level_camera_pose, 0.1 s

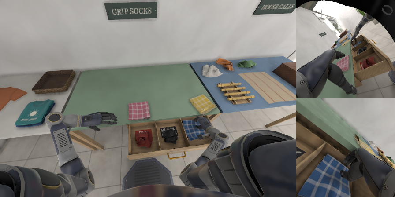R 392 762 333, -4 94 33, -11 -33 94, 24, tips 15 27 124, 21 67 125, 4 65 125, -13 67 121, -28 69 109. L -248 573 235, 41 91 11, -88 42 -22, 96, tips 15 18 120, 21 -108 123, 4 -112 122, -12 -113 118, -28 -110 98. Base. Camera 1491, 0 79 61, 100 0 0
R598690333496594533489467594024t500500500i500500500m500500500r500500500l500500500 L438643309541591511412542478096t500500500i500500500m500500500r500500500l500500500 B500500500

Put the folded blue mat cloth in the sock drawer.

R598690333496595532489467594027m500508501r500500501 Li500496497
